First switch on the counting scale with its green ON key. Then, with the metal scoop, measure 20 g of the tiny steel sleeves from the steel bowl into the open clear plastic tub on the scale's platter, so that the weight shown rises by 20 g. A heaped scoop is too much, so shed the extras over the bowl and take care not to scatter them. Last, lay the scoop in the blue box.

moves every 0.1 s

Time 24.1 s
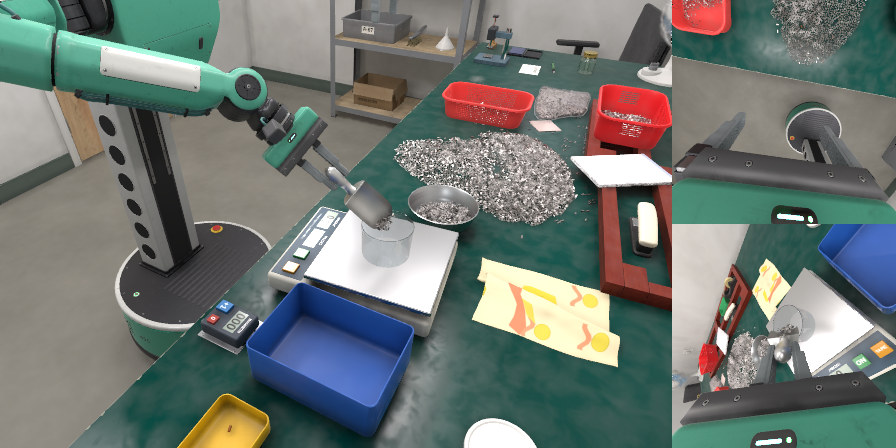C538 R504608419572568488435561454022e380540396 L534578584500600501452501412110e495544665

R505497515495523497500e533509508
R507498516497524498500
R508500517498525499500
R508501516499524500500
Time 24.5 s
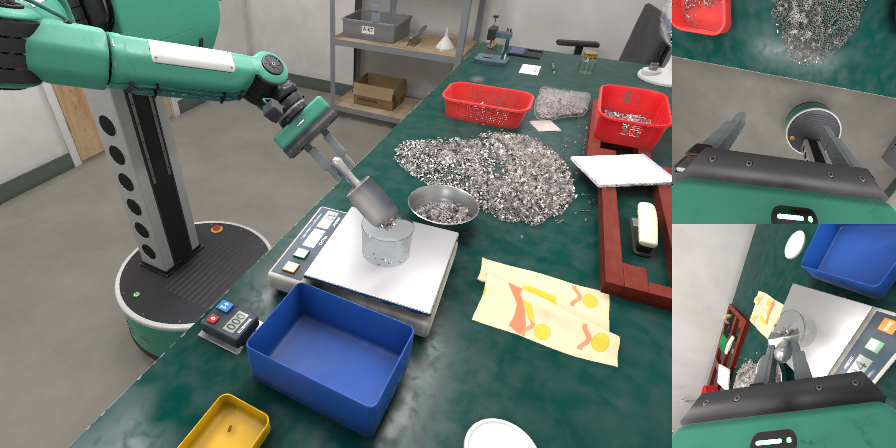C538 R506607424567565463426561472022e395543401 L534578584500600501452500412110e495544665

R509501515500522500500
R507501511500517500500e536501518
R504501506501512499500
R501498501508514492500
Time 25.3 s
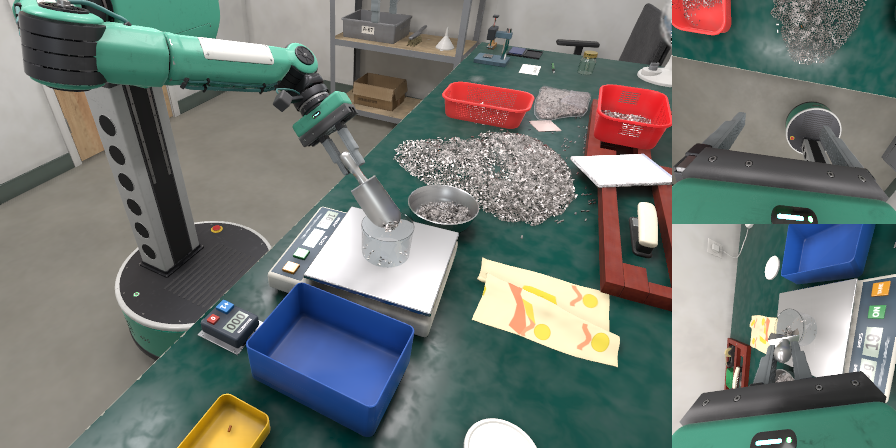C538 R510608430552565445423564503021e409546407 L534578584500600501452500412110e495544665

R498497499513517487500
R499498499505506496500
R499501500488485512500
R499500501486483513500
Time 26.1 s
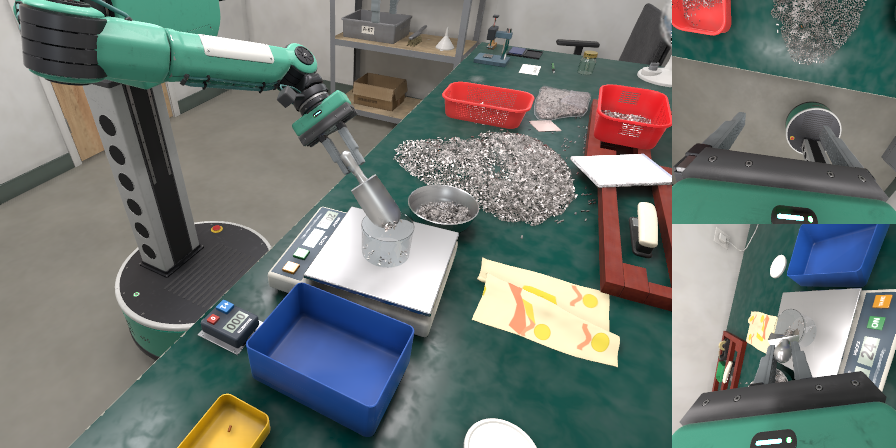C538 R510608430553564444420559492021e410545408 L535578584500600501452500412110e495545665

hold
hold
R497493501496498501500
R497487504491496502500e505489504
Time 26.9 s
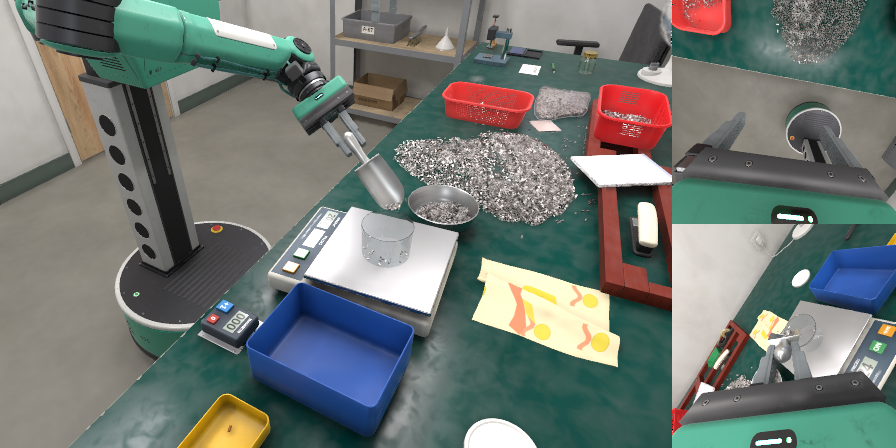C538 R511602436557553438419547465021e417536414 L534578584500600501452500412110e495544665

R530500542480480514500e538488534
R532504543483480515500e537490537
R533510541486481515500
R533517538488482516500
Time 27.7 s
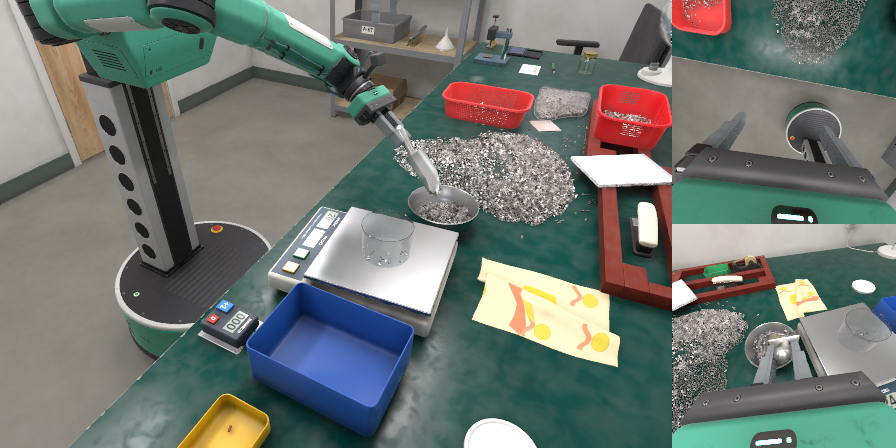C538 R540615469565558450448485416021e443536443 L535578584500600501452500412110e495544665

R518527517484479518500
R510519509483478517500
R504511503482477516500e505503509
R501507501481477515500e502504503
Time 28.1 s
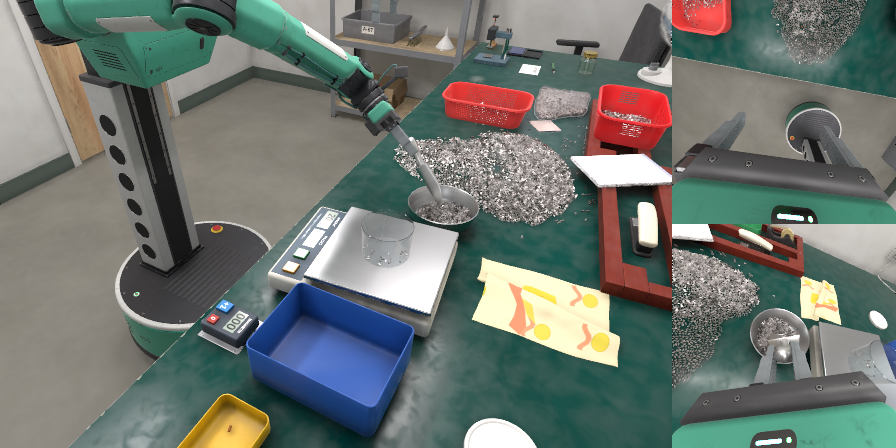C538 R546625475564562455484454413021e448539451 L535578584500600501452500412110e496544665

R500504501480477515500e501506500
R500502502481478515500e500505499
R500501503484481512500
R499500502488486508500e501503501
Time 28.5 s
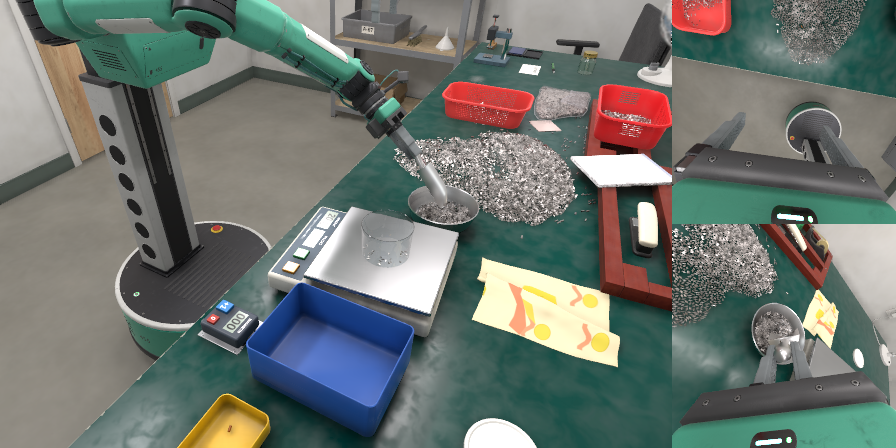C538 R547627475565564459521433429021e448540451 L535578584500600501452500412110e495544665

R498499501493493504500
hold
hold
R499498500500500500500
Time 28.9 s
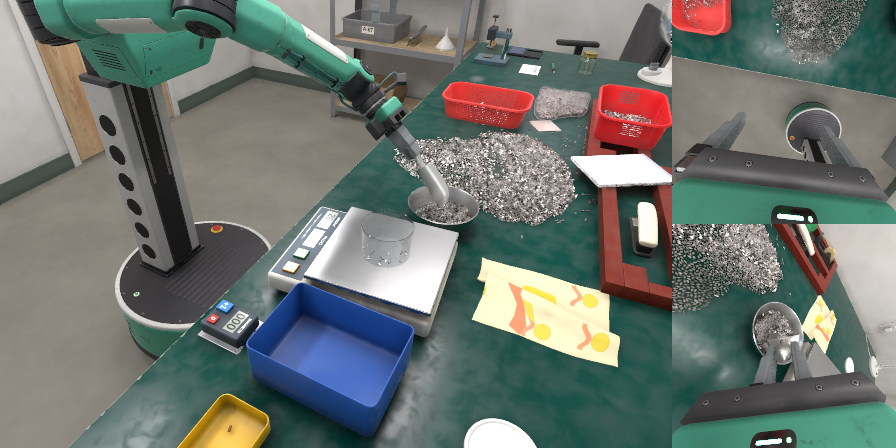C538 R547627476565564459528430435021e448540451 L535578584500600501452500412110e495544665

hold
hold
hold
hold
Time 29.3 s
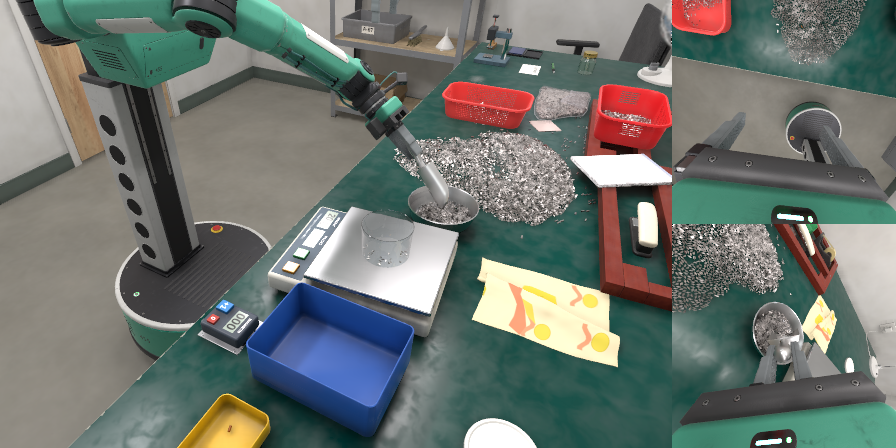C538 R547627476565564459528430435021e448540451 L535578584500600501452500412110e495544665

hold
R499500502488486509500e500505499
R499501504476473519500e501503502
R499501504472468522500e501503502
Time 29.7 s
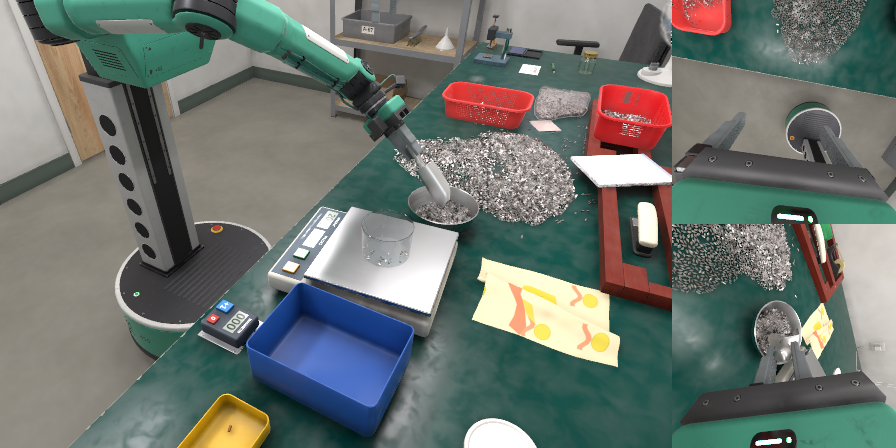C538 R547627477564566460549426454021e448540451 L535578584500600501452500412110e495544665

R498500504477473518500e500506499
R498499501496494504500e498518491
R499497497512513491500
R499499497503504497500
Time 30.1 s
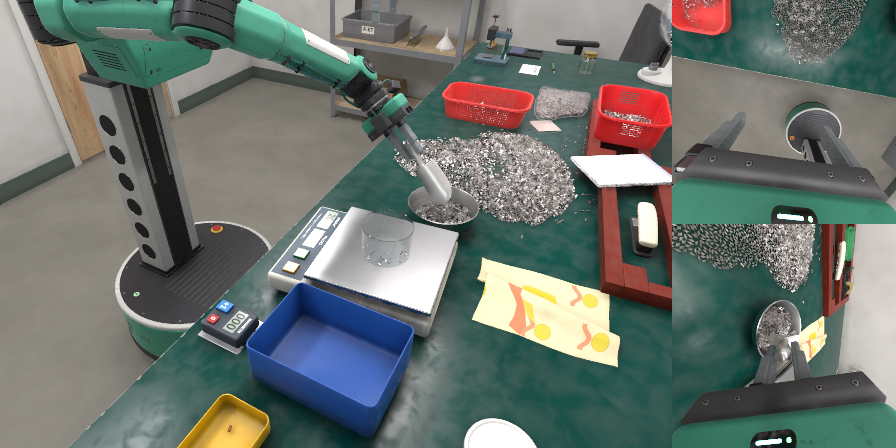C538 R547627477562568461560427468021e447545448 L535578584500600501452500412110e495545665

R498500502489487508500
R499498502498498501500
R499496498515518487500
R498497496516519487500
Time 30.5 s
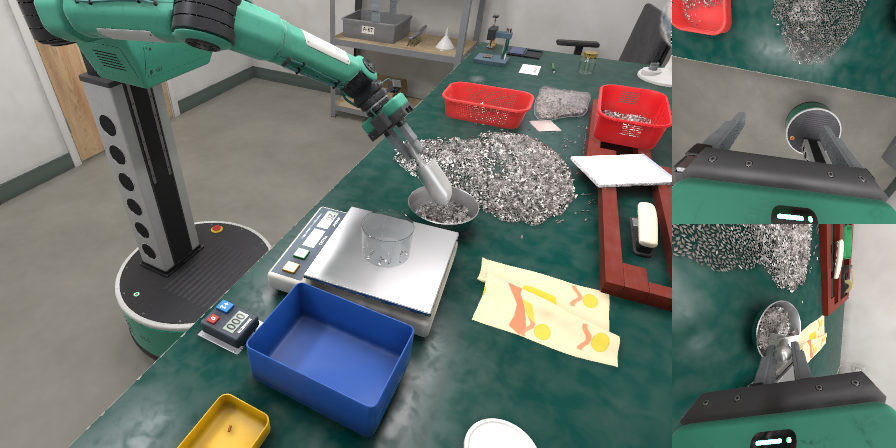C538 R547627478563567461557426464021e447546448 L535578584500600500452500412110e495544665

hold
hold
hold
hold
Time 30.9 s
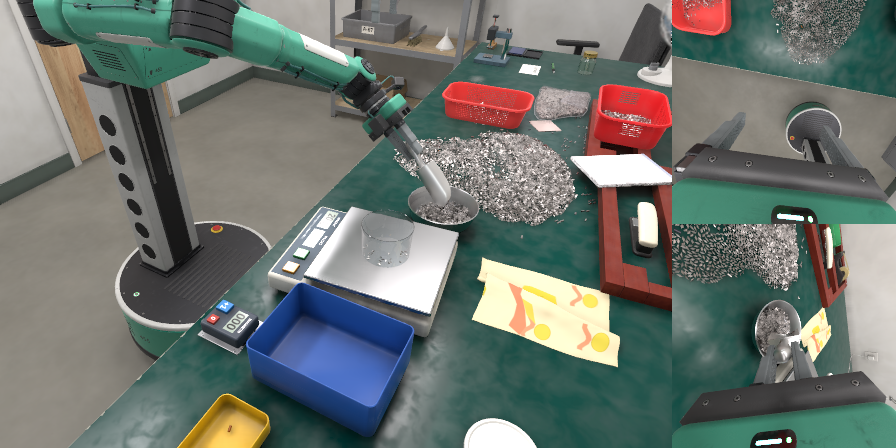C538 R547627477563567461551426456021e447547447 L535578584500600501452500412110e495544665

hold
hold
R499495498503503497500
R500490498507507495500
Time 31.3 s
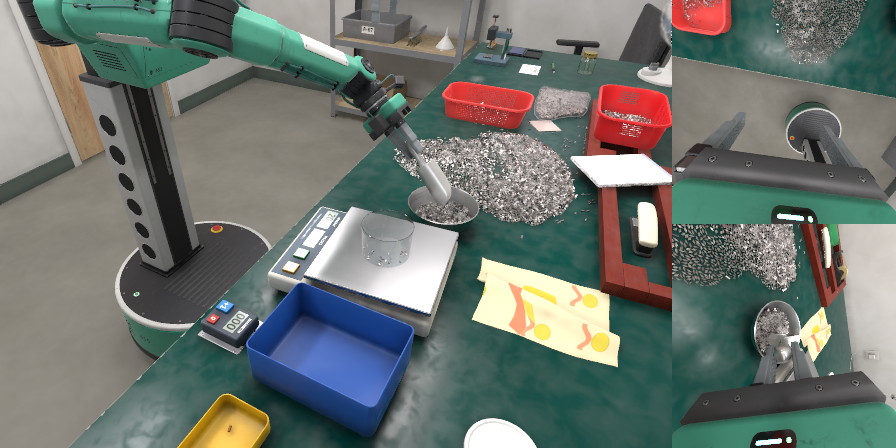C538 R547626477564566461548426453021e446547446 L535578584500600501452500412110e495544665

R499483497513513491500
R499478495517519487500
R496474492520522484500e493500488
R492472490521523482500
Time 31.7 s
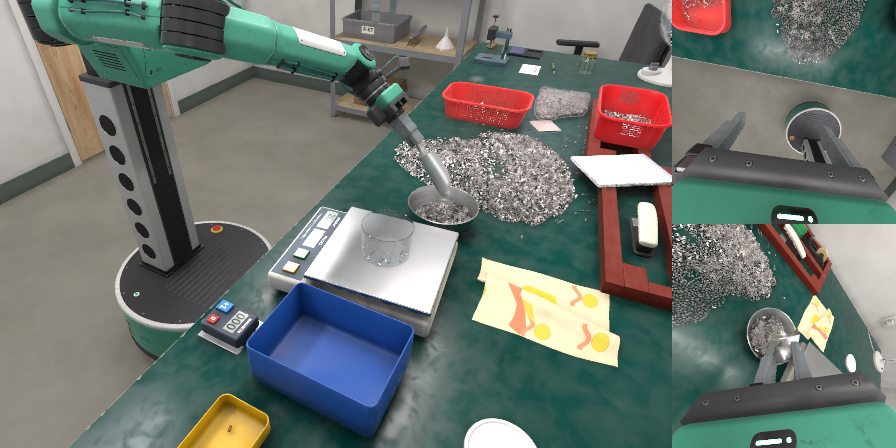C538 R547617474565565460518436425021e444547442 L535578584500600501452500412110e495544665

R486467484521523481500
R480464479521522481500
R475461471520519483500
R470462466518517485500
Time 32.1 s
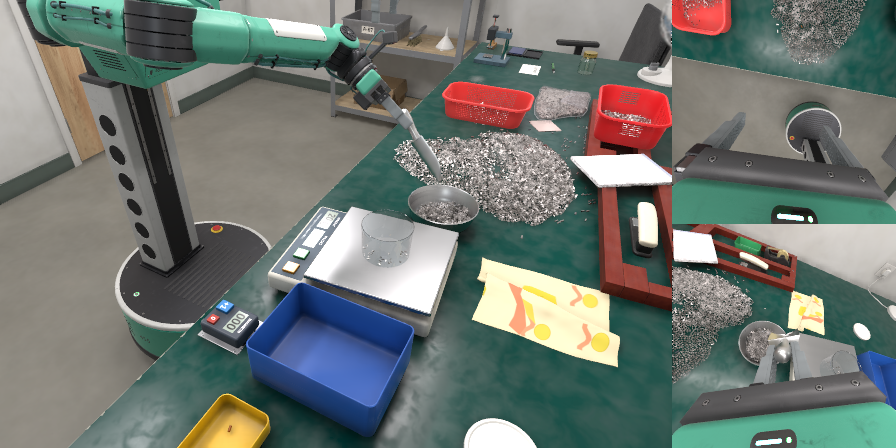C538 R538602465569560459480462410021e435546429 L535578584500600501452500412110e495544665

R467468459516514488500e461495461
R465476456513511491500e456497461
R464484452510508493500e453500463
R464489451508506494500e451502466
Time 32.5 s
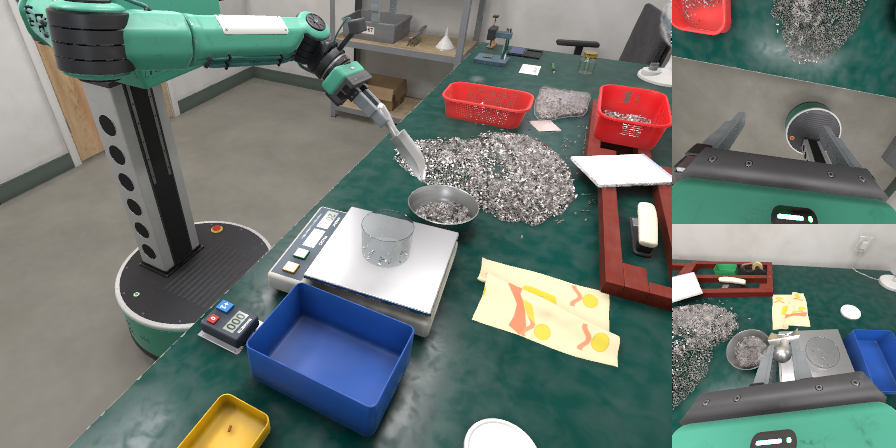C538 R526594449570559459463481409021e417545412 L534578584500600501452500412110e495545665

R465492450506504495500e449503469
R464496450505504496500e450504474
R465499449504503497500e450505478
R467500448504503497500e449504481
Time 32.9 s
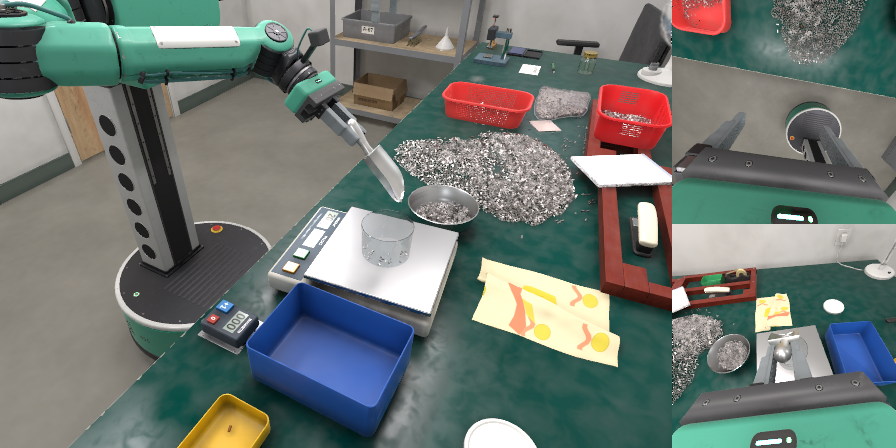C538 R510592425571558460457491410021e395546400 L534578584500600501452500412110e495545665

R469501447504502498500
R471504447504502498500
R475507445503502498500
R479510444502502498500e467506495
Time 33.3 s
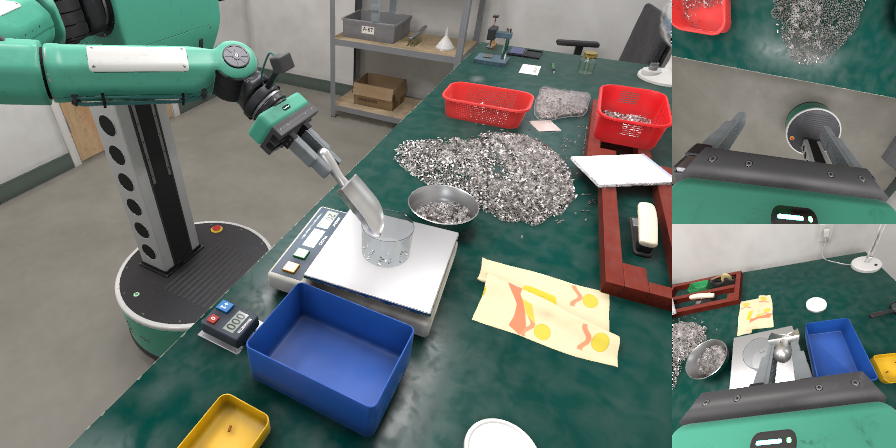C538 R501594405572558462455497411021e374549394 L534578584500600501452500412110e495545665

R485513444502501498500e476505497
R490517444501501499500e483506498
R496521444e493507499
R500524446e503508500
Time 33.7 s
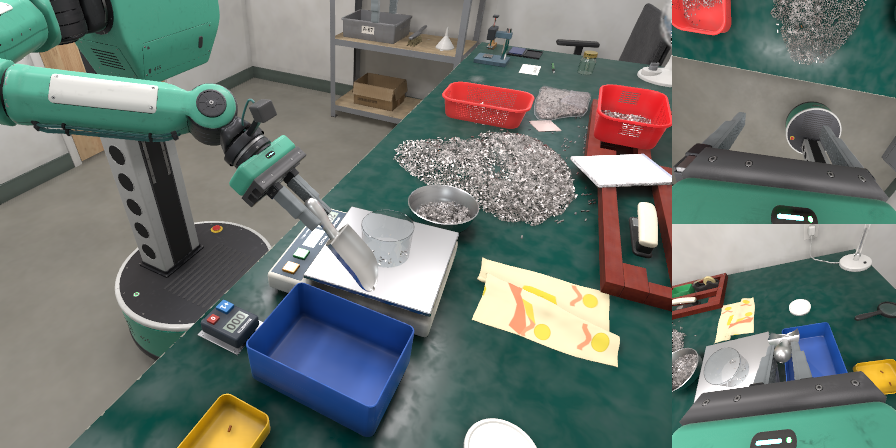C538 R497603378572558462454500411021e366552393 L534578584500600501452501412110e495544665

R503522452500500499500e509507500
R503519459e511504500
R502512471e511504501
R500506483
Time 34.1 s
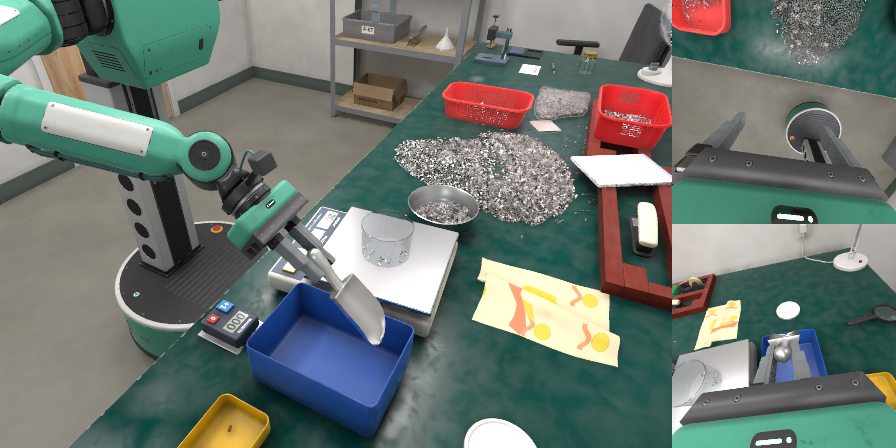C538 R498611362572558462454500411021e369554394 L534578583500600501452501412110e495545665

R499502493
hold
hold
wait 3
R500498502
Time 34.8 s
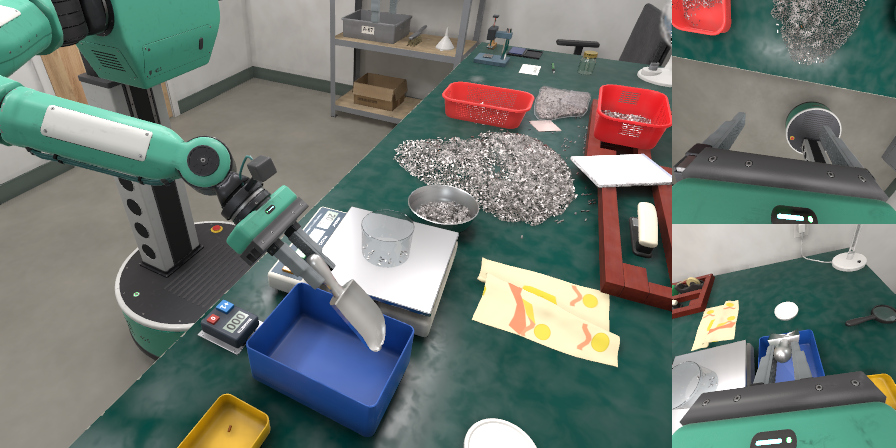C538 R498611361572558462454500411021e369554394 L534578583500600501452501412110e495545665

hold
hold
hold
R499505501
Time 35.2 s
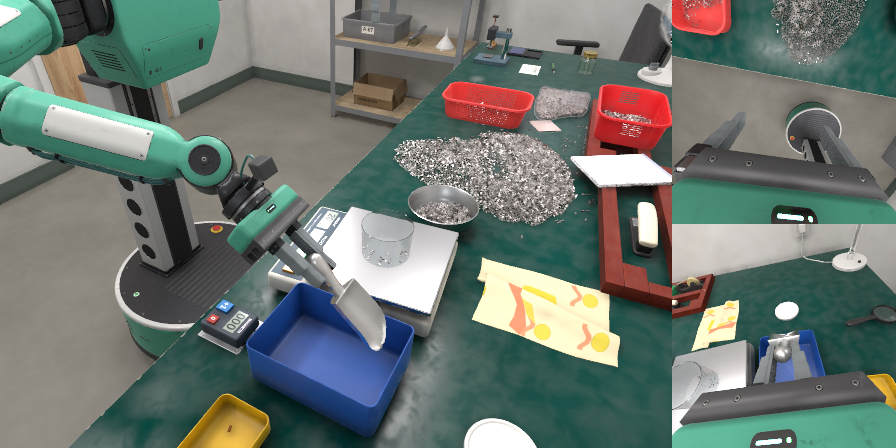C538 R499611362572558462454500411021e369554394 L534578583500600501452501412110e495545665

R499513501499500499500
R499525501499500497500
R499533501498499496500
R499538501498499496500
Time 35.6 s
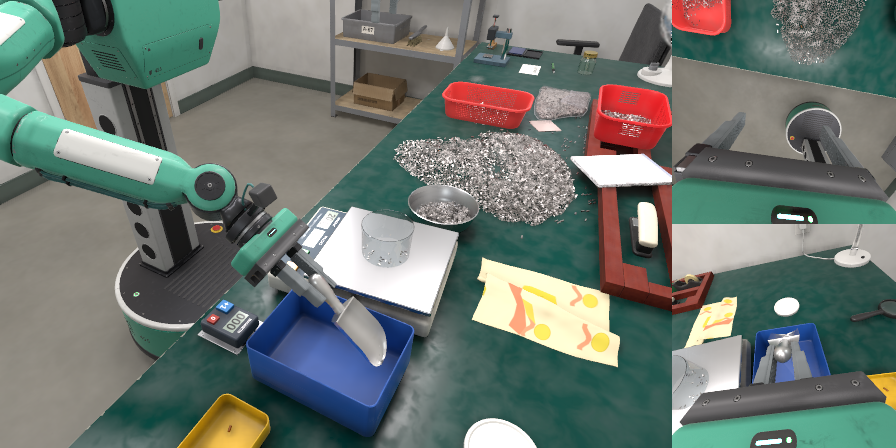C538 R499623362575555462454500411021e370561394 L534578583500600501452500412110e495545665

R499536500e509524503
R499534501e509519504
R498530501501500502500
R495524504504500507500
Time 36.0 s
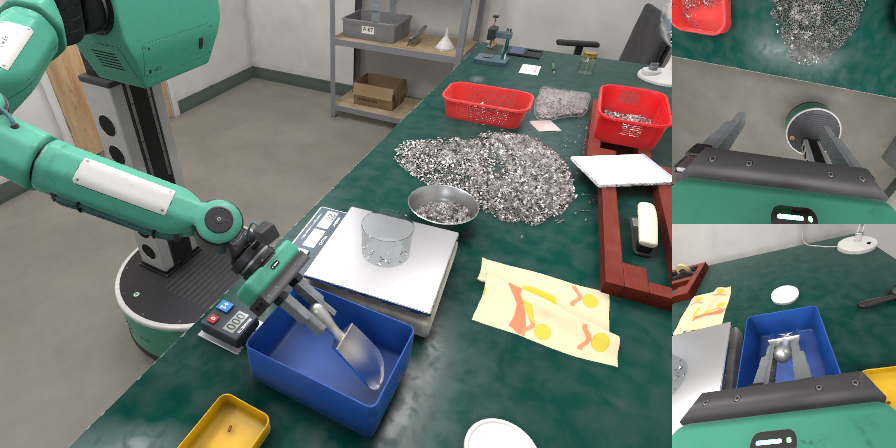C538 R498638362574556462455500411021e372569395 L534578583500600501452501412110e495544665

R492517505506500511500
R490512505507500513500
R490513506507500515500
R491512506507500515500
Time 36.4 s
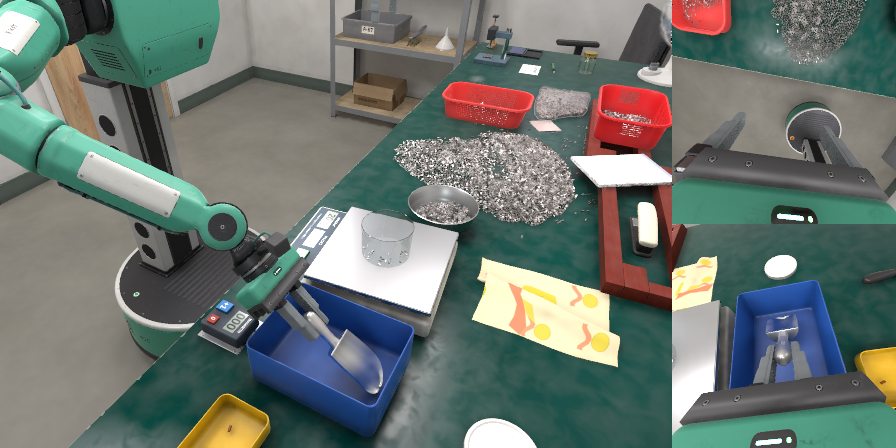C538 R495643364562572468454500411022e378561395 L534578584500600501452501412110e495544665

R490512505508500515500e521482504
R490512505508500515500
R491512505508500515500
R490514506508500515500
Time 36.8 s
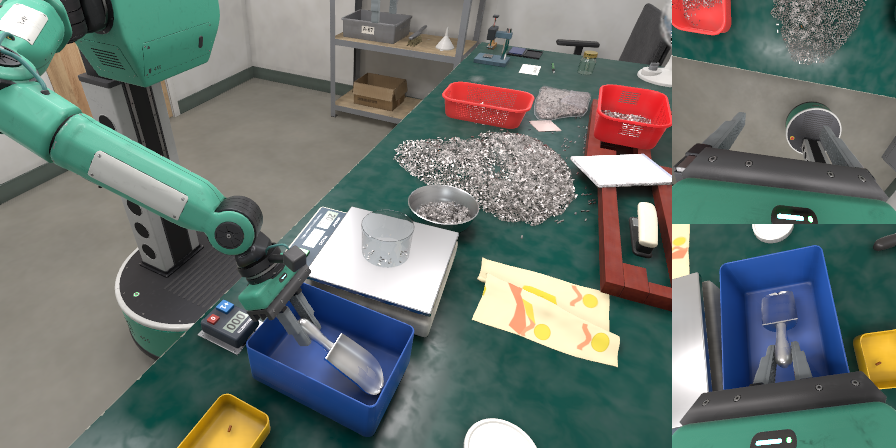C538 R491648365547585476455500411022e385556397 L534578584500600501452501412110e495544665

R491513506508500515500
R492513505507500515500
R493513505507500514500
R492513504507500514500
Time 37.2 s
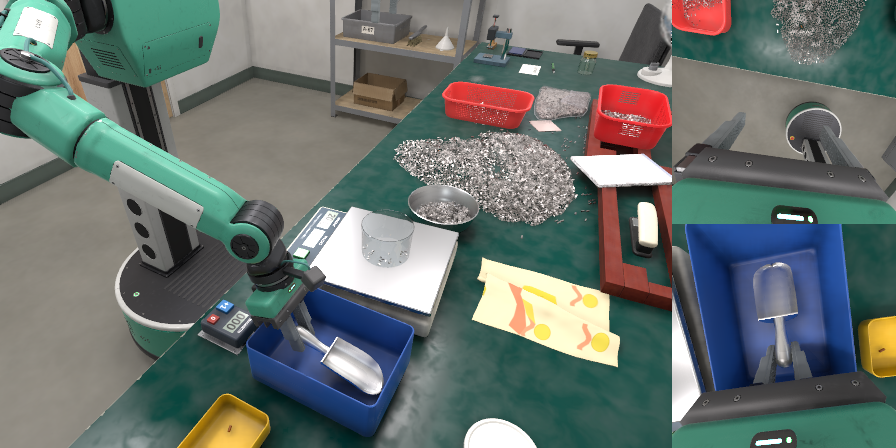C538 R488655367526596486455500411022e392559399 L534578584500600501452501412110e495544665

R492514504508500514500
R494513503508500514500
R493514504507500514500
R494511503506500513500
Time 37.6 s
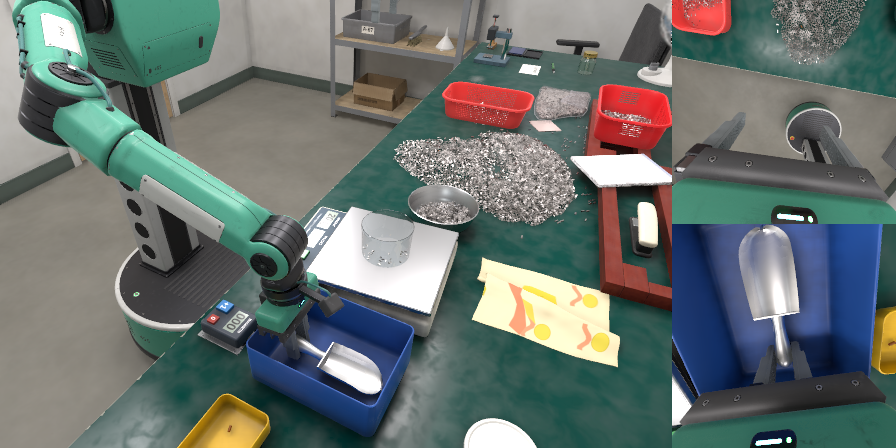C538 R486660368509600496455500411022e403565405 L534578584500600501452501412110e495544665

R494510503505500511500
R495506503504500508500
R496504503503500505500
R498502502501500503500
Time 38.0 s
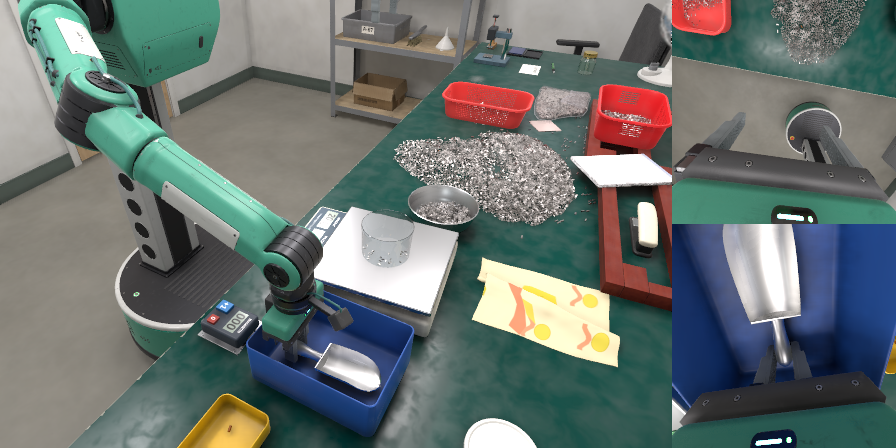C538 R484663369496600502454500411022e411570410 L534578584500600501452500412110e495544666

R498501501
hold
hold
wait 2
R499500501500500500524
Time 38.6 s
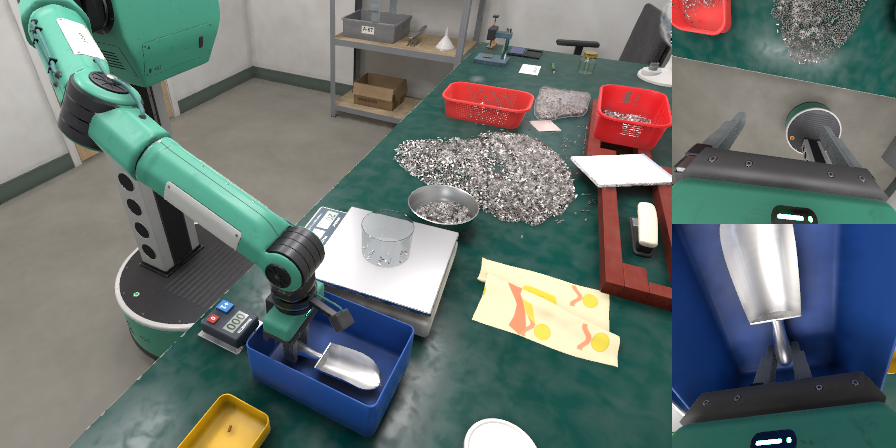C538 R484663369495600502454500411021e412571411 L534578584500600501452500412110e495544666

hold
hold
hold
R498499500
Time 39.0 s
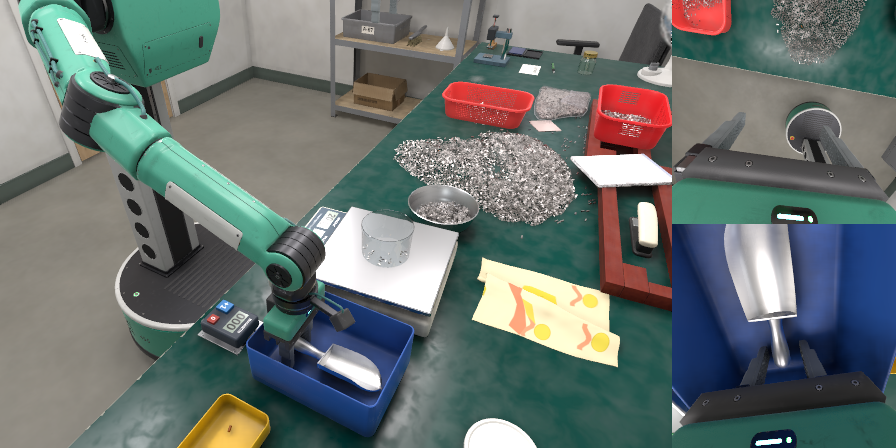C538 R485663370495600502454500411045e412571411 L534578584500600501452500412110e495544666

R498495500
R498489500
R499479500
R498471500
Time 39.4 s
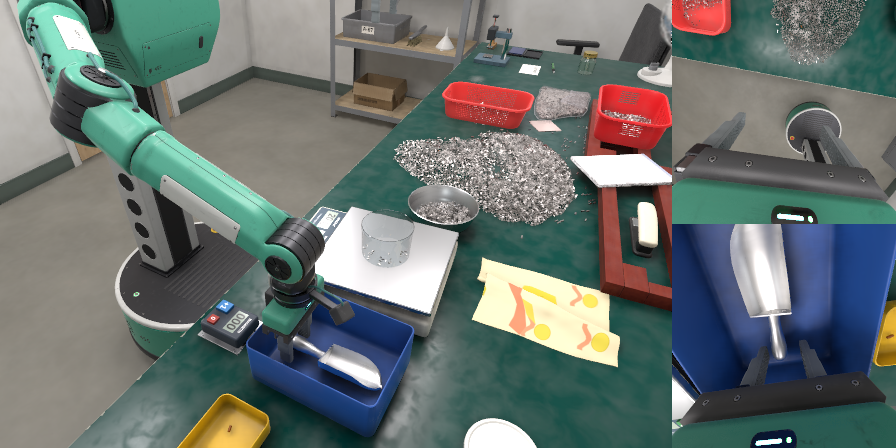C538 R484658369495600502454500411045e411568409 L534578583500600501452500412110e495544665

R498465501
R497463502
R496460502500500499500
R494457503
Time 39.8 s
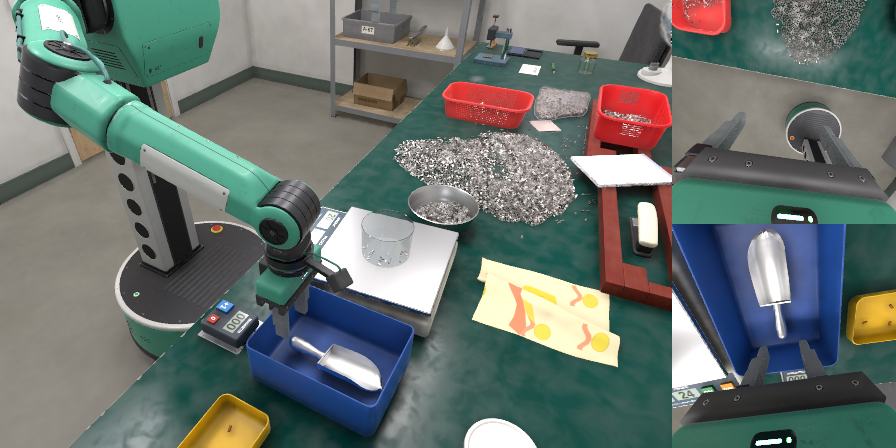C538 R483642370496600502454500411045e405558405 L534578584500600501452500412110e495544666

R492455504499500498500
R491454504499500498500e483472492
R491455504499500498500e484474494
R492457504e486477497
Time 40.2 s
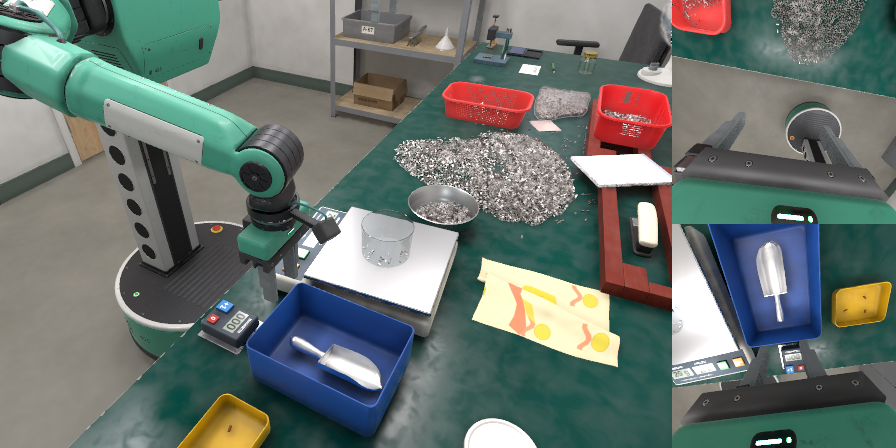C538 R480624371499600500454499411045e396546401 L534578584500600501452500412110e495545665

R494467504500500499500
R495478503500500499500
R497489501
hold
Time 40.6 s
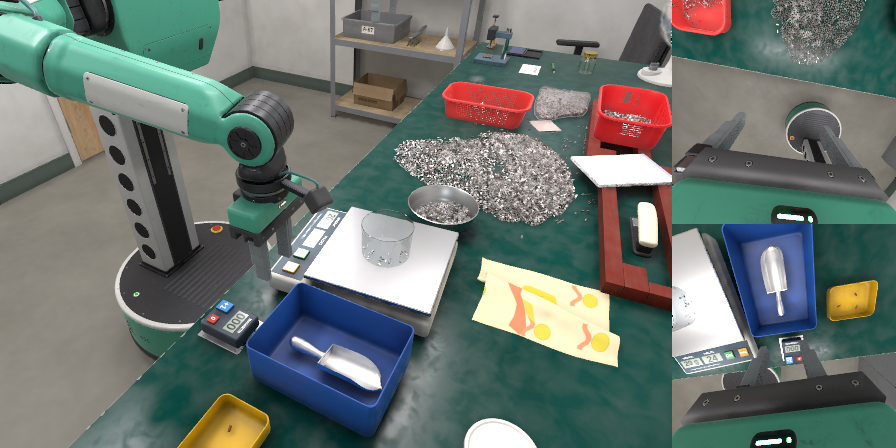C538 R479616372500600500454500411045e391541400 L534578584500600501452500412110e495545665

hold
hold
R499499501
hold
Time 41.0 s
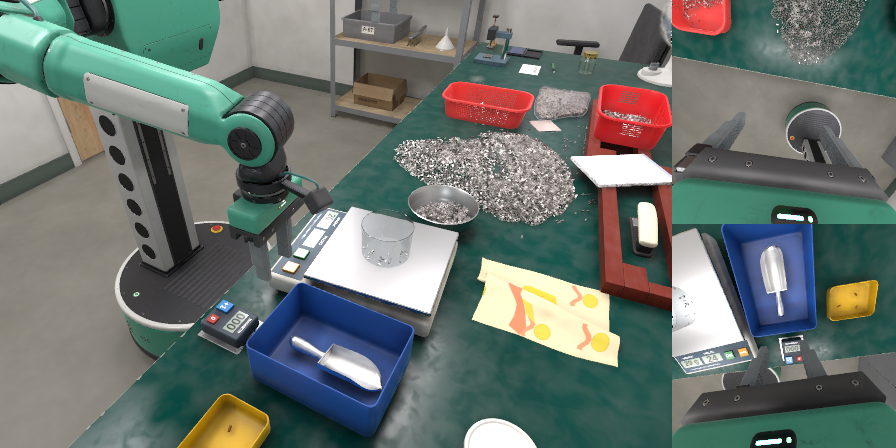C538 R479616372500600500454500411045e391541400 L534578584500600501452500412110e495545665

hold
hold
hold
hold
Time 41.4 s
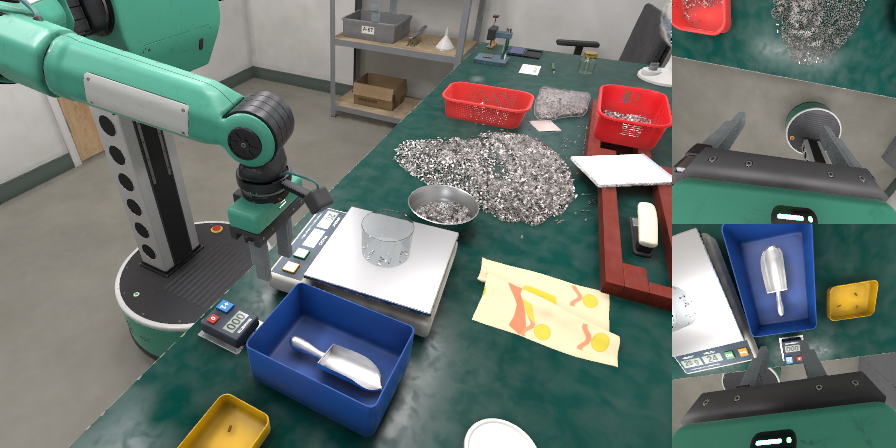C538 R479616372500600500454500411045e391541400 L534578584500600501452500412110e495545665

hold
hold
hold
hold
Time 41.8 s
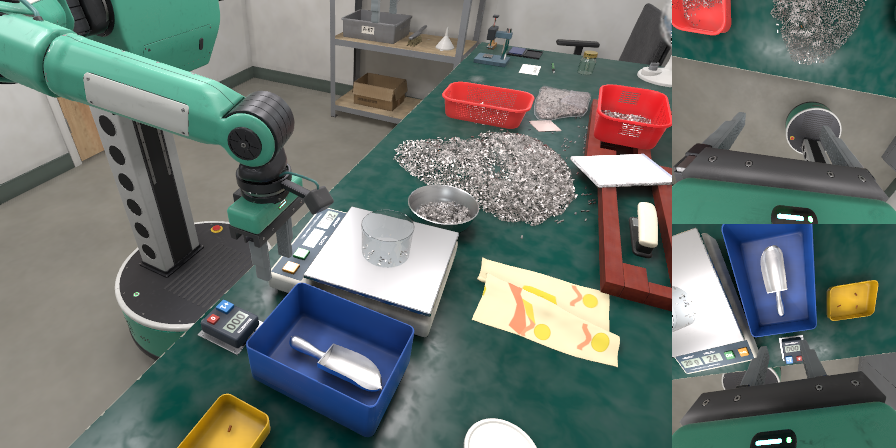C538 R479616372500600500454500411045e391541400 L534578584500600501452500412110e495545665

done
